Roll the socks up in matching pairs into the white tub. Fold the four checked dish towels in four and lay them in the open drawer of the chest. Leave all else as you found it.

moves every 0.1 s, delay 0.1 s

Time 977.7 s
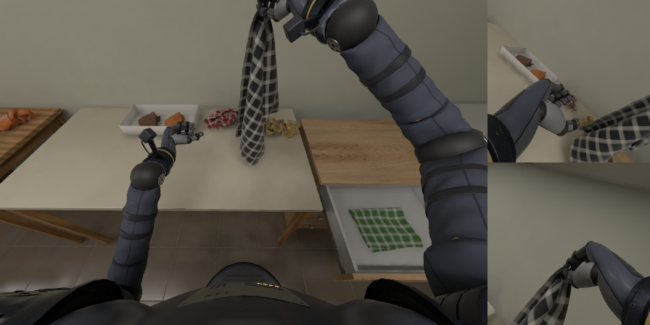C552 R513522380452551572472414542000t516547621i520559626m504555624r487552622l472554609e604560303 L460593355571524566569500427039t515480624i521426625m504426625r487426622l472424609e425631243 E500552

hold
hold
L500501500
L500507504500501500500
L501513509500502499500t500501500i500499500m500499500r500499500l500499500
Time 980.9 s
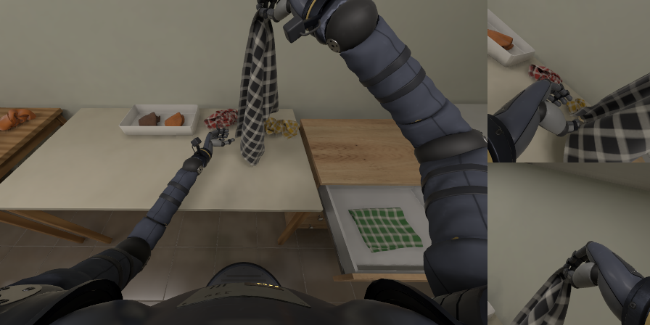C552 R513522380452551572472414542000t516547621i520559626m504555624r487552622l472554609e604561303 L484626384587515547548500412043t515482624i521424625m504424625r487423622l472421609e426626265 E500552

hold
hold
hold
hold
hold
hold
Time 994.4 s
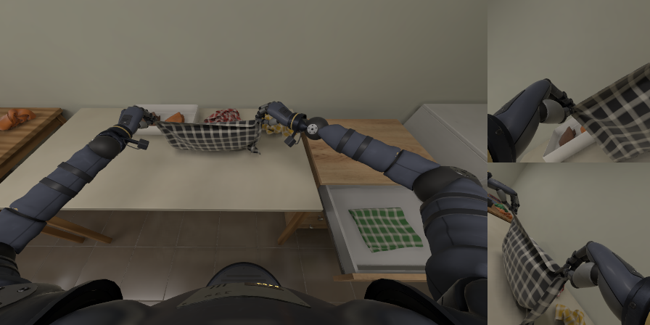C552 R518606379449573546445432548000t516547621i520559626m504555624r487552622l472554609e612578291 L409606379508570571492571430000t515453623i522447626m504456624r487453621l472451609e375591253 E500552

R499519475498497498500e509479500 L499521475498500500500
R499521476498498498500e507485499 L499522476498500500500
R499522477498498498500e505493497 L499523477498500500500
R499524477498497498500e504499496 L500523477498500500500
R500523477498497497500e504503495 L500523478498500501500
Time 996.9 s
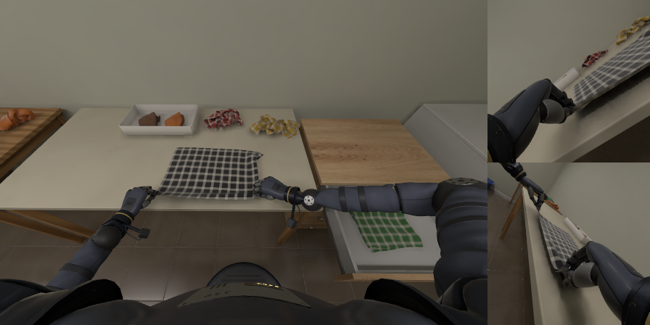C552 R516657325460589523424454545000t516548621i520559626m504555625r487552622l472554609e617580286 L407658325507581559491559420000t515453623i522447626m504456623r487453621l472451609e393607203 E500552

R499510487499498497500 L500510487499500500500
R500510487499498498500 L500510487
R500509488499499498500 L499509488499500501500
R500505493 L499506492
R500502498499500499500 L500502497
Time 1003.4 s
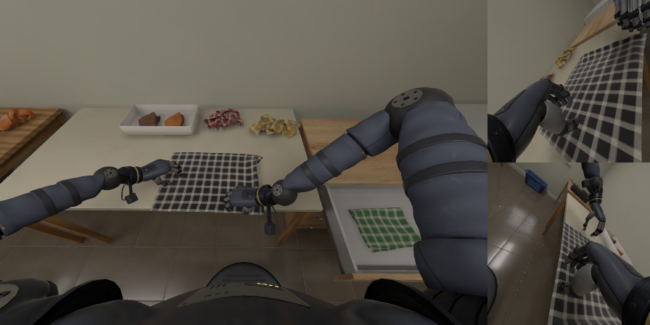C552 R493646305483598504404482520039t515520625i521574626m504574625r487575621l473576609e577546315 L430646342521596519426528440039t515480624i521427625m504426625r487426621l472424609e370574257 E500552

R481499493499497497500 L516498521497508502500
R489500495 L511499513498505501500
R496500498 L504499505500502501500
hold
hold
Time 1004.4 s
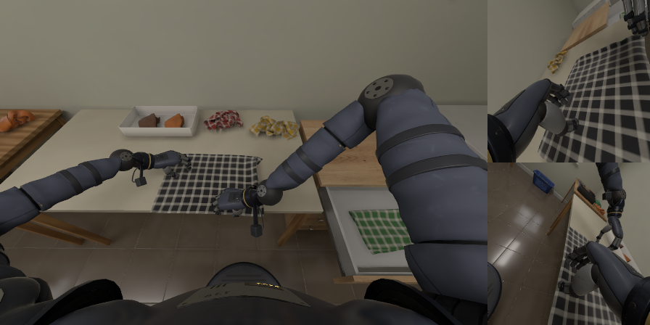C552 R486646304486599503402486516040t515520625i521574626m504574625r487575621l473577609e568543318 L435645350520597514419525447040t515480624i521426625m504426625r487425621l472424609e374577268 E500552

B541500500
R500499499 B530500500
B514500500
hold
hold
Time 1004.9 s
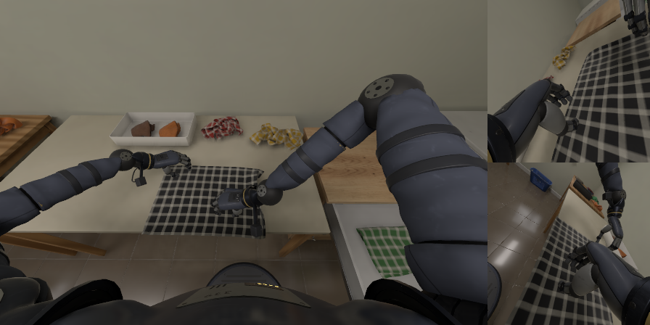C553 R486646302486599502402486516040t515520625i521574626m504574625r487575621l473577609e568543313 L435647348520597513419524446040t515480624i521426625m504426625r487425621l472424609e374576262 E500552

hold
hold
hold
hold
hold
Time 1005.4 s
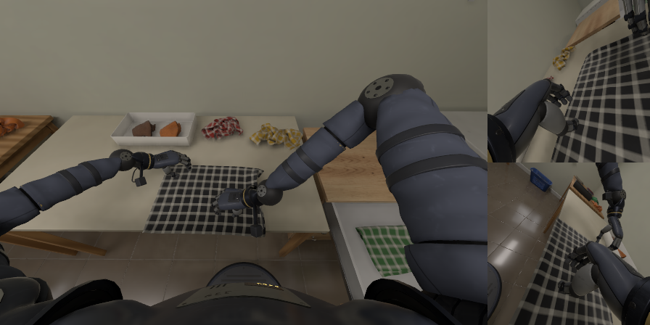C552 R486646302486599502402486516040t515520625i521574626m504574625r487575621l473577609e568543315 L435646349520597513419524446040t515480624i521426625m504426625r487425621l472424609e373577264 E500552

hold
hold
R495501500500499499500 L507501505500503501500
R491501499 L513501509499505502500
R488500497500499499500 L516501510499507502500
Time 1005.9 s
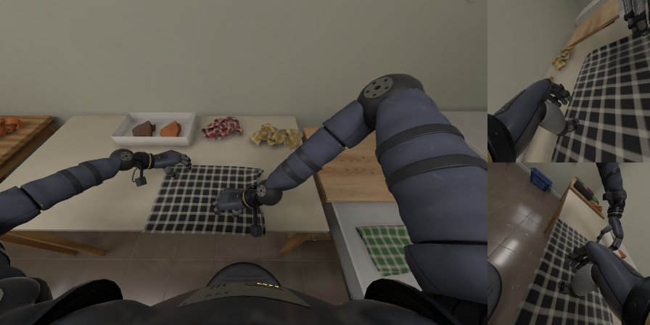C552 R486646303486599503402486516040t515520625i521574626m504574625r487575621l473577609e566542316 L436646350520597513418524448040t515480624i521426625m504426625r487425621l472424609e374577266 E500552

R488501497500498498500 L517501510499507503500
R487502497500498498500 L519501510499508503500
R486503497499498498500 L520502511499509504500
R485504497499497498500 L521504512499510504500
R485504497500497497500 L521504513499511504500
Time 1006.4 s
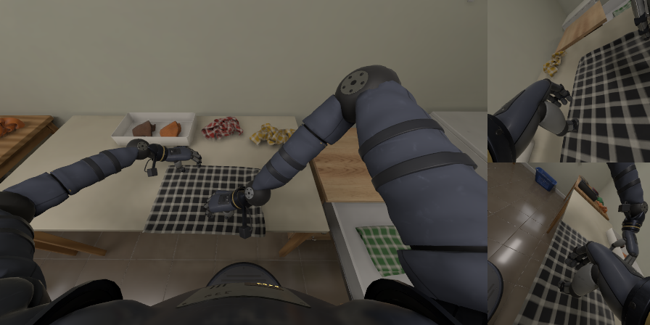C552 R479647301489599501401489512040t515520625i521574626m504574625r487575621l473577609e554539316 L445647355516598508410518460040t515480624i521426625m504426625r487425621l472424609e381580277 E500552

R485505497500497497500 L521506512499511504500
R485507497500497497500 L521507512499512505500
R486509497500497498500 L519508511498512505500
R487509497500497498500 L518509510498512505500
R489509497499497497500 L516510509499512505500
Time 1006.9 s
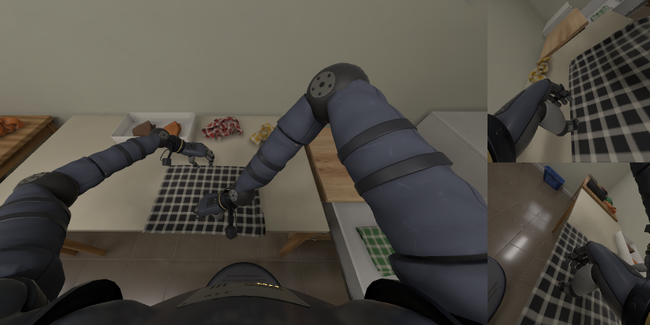C552 R471651299495600501400495507040t515520625i521574626m504574625r487575621l473577609e540538314 L456651362509600503403510480040t515480624i521426625m504426625r487425621l472424609e395583291 E500552

R490509498500497497500 L513509507499511504500
R492511499500498498500 L510510505500508503500
R494512499500499499500 L508512504500505503500
R495513499500499499500 L507514504500503502500
R496514499 L506515503500502502500
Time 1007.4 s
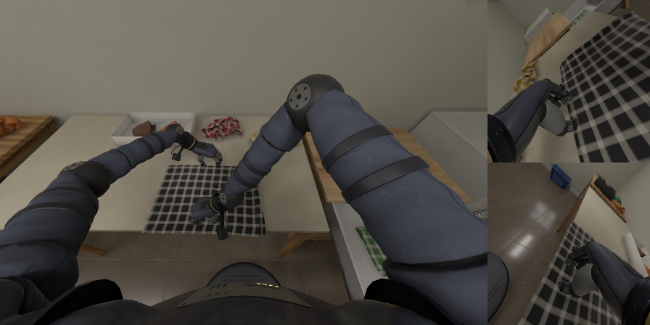C552 R466657298499600500400499502040t515520625i521574626m504574625r487575621l473577609e531543312 L463657365502600500400502498040t515480624i521426625m504426625r487425621l472424609e410585300 E500552

R497515499500499500500 L504515502500502502500
R498513499 L503513501500502501500
R498508500 L503508501
hold
hold
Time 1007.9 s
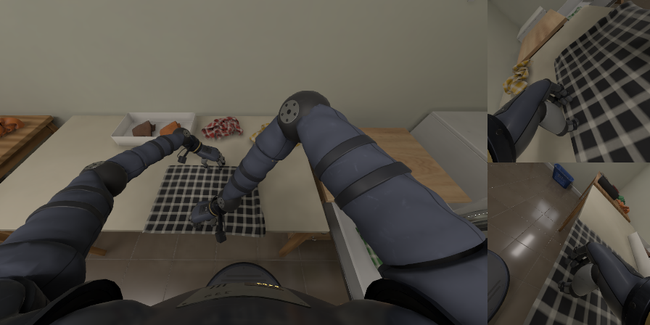C552 R464663298499600500400499501040t515520625i521574626m504574625r487575621l473577609e530548312 L465663366501600500400501501040t515480624i521426625m504426625r487425621l472424609e415588301 E500552

hold
hold
L500501500
R501501500 L500503500
R500502500 L500503499
R500502500 L500503499
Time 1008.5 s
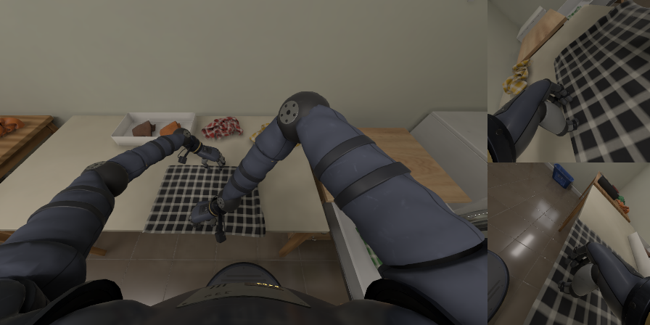C552 R464664298499600500400499501040t515520625i521574626m504574625r487575621l473577609e530549312 L465664366501600500400501501039t515480624i521426625m504426625r487425621l472424609e415588301 E500552

R500502500 L499504500
L499504500500500501500
R500501501
R500502501t500502500i500498500m500497500r500497500l499497500 Lt501498500i500502500m500502500r500503500l500502500
Rt500508498i500495499m500498499r500493500l499493500 Lt501489499i500505500r500506500l500506500
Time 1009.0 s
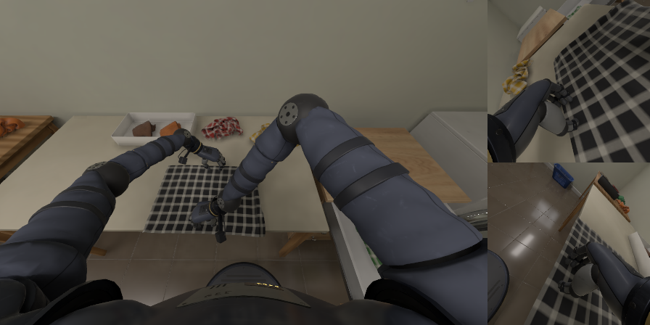C552 R464664298499600500400499501040t515520625i521574626m504574625r487575621l473577609e530549312 L465664367501600500400501501039t514480624i521426625m504426625r487425621l472424609e415588302 E500552

R500503501t501517497i500491498m500496499 Lt502477495i499511498m500505499
Rt501521495i500489498m500495499 Lt503471491i499516496m500508498r500504500l500505500
Rt501513497i500493499m500496500r500498500l500498500 Lt502482494i500512497r500504500l500504500
Rt500503500m500497500r500497500l500497500 Lt499518504i501491502m500497502r500497500l500497500
R500500500t500496502i500500501r500496500l500496500 L500500500500500500500t498526507i501486503m499492503
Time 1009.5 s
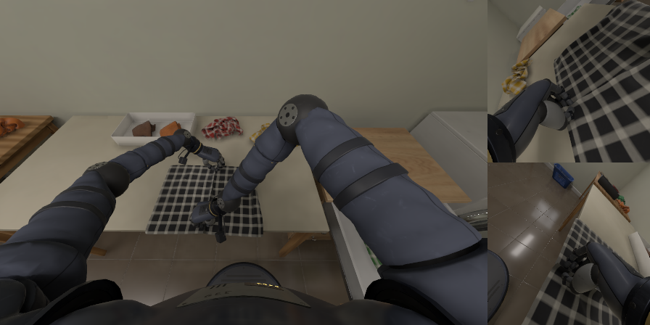C552 R464665298499600500400499501012t516539620i521563624m504568624r487568621l472570609e530550312 L465665366500600500400500500002t517454618i520440622m504435623r487432621l472431609e416588302 E500552

Rm500499501r500496500l500496500 Lt498524506i501484504m499491504
Rt500499500i500499500m500498500r500497500l500496500 Lt499509502i500489502m499493502
Rt500501500i500498500r500497500 Lt499505501
Rt500502500m500498500l500498500 Lm500497501
Rt500501500i500499500 Lt500502500i500497500
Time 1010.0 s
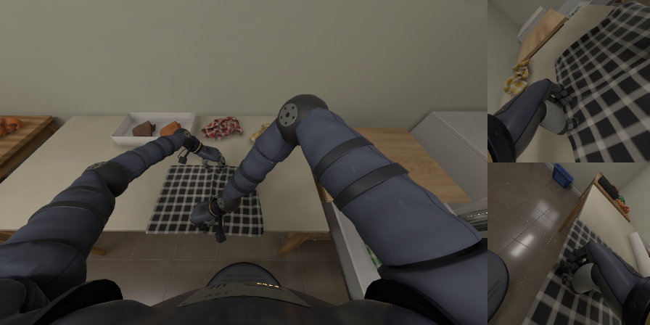C552 R464665298499600500400499501013t516536622i521562624m504566624r487562621l472564609e530550312 L465664367501600500400501500038t515479625i521425626m504427626r487428621l472427609e415588302 E500552

Rt500499500 Lt500500499i500499500m500499501r500501500
R500502501t499496501i500503500r500502500l500502500 Lt500498499i500501499r500503500l500503500
Rt499492502i500505501m500501501r500505500l500505500 Lt501492499i500506499m500502499r500505500l500504500
Rt499492502m500502501r500505500 Lt501485497i500510498m500504498
R501502501t499491502i500505501 L499504500t502478494i500513497m501506498
Rt499492502i500504501m500502501 Lt501482495i500510498m500505499l501501500
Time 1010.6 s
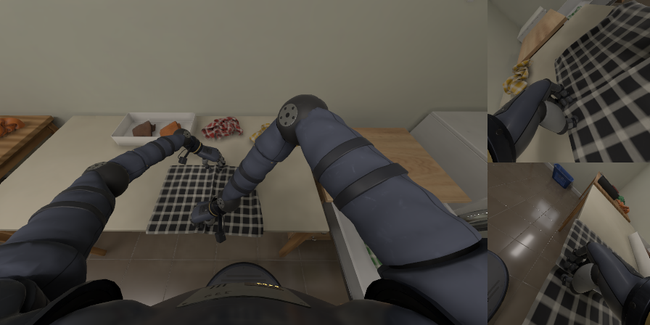C552 R464664299499600500400499501018t515532623i521564625m504565625r487566621l472568609e530550312 L465664367501600500400501500024t516469623i521431625m504430624r487433621l472430609e416588302 E500552

Rt499492502i500504501l500501500 Lt500494499i500504500r500502500l501502500
Lt498519505i500491502m500496502r500496500l500496500
R500500501t500493501 L500500501500500500500m500494503
Li500488503m500494503r500495500l500496500
Ri500499500 L500502500t500507501i500493502m500495502
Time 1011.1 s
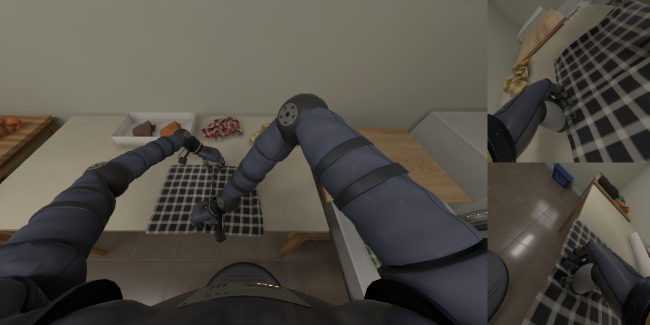C552 R464664299500600500400500501026t515526625i521568626m504566626r487566621l472569609e530549312 L465664367501600500400501500024t515471623i521432624m504431624r487431621l472428609e416588302 E500552

R500501500 Lt500504501i500498501
Rt500499501i500498500 Lt501504501i500499500m500496501
Rt500500501
Rt501500500i500500499r500501500 Lt501502500i500501499m500498501r500501500l500501500
Rt501501500i500501500 Lm500499501
